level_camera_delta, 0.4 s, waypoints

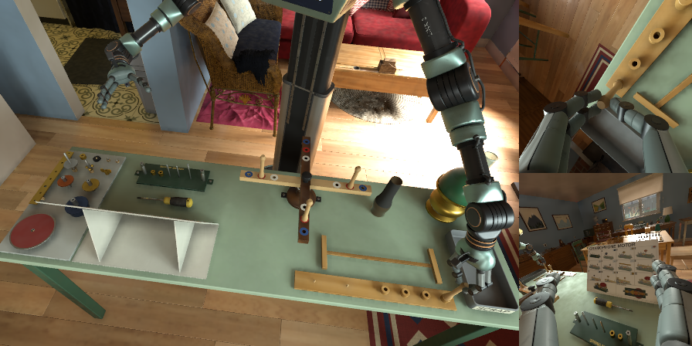R -401 598 808, 33 7 -94, -93 17 -32, 126, tips 0 -75 146, 12 74 147, -12 74 147. L 596 792 298, 15 93 -33, -37 36 85, 11, tips 0 14 145, 12 -14 147, -12 -13 147. Base. Camera 916, 4 76 64, 100 -5 0

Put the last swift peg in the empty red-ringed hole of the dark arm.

R500500500i500500500m500500500 L499486501500501500489t500490496i500508497m500508497 B500500500
